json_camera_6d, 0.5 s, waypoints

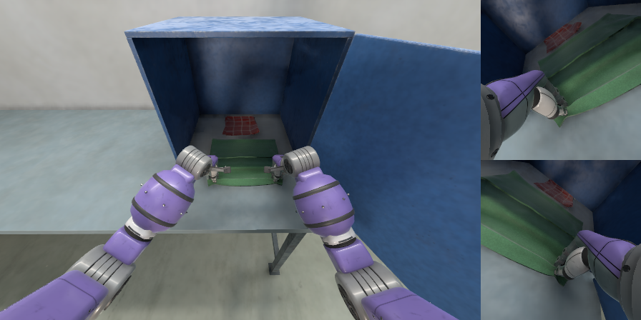R 135 67 625, -3 70 71, 1 -71 70, 0, tips 15 37 125, 21 51 126, 5 50 125, -13 47 122. L -99 68 623, 4 70 71, 3 71 -70, 0, tips 15 -37 125, 22 -51 126, 3 -49 125, -12 -47 122. Base. Head 0 45. Camera 1306, 0 -71 -71
{"right": {"position": [0.135, 0.067, 0.625], "rotation": [-1.000, -0.025, -0.017, 0.006, -0.712, 0.702], "gripper": 0.000, "thumb": [0.015, 0.037, 0.125], "index": [0.021, 0.051, 0.126], "middle": [0.005, 0.050, 0.125], "ring": [-0.013, 0.047, 0.122]}, "left": {"position": [-0.099, 0.068, 0.623], "rotation": [0.999, -0.046, -0.004, 0.030, 0.712, -0.701], "gripper": 0.000, "thumb": [0.015, -0.037, 0.125], "index": [0.022, -0.051, 0.126], "middle": [0.003, -0.049, 0.125], "ring": [-0.012, -0.047, 0.122]}, "base": [0.000, 0.000, 0.000], "head": [-0.001, 0.784]}

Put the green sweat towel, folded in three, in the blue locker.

{"right": {"position": [0.135, 0.036, 0.605], "rotation": [-0.999, -0.038, 0.016, 0.038, -0.713, 0.701], "gripper": 0.000, "thumb": [0.022, 0.083, 0.098], "index": [0.018, 0.023, 0.111], "middle": [0.005, 0.036, 0.117], "ring": [-0.013, 0.048, 0.122]}, "left": {"position": [-0.098, 0.038, 0.603], "rotation": [0.998, -0.059, 0.036, 0.067, 0.711, -0.700], "gripper": 0.000, "thumb": [0.021, -0.083, 0.098], "index": [0.018, -0.022, 0.110], "middle": [0.006, -0.036, 0.118], "ring": [-0.012, -0.047, 0.122]}, "base": [0.000, 0.000, 0.000], "head": [-0.001, 0.785]}
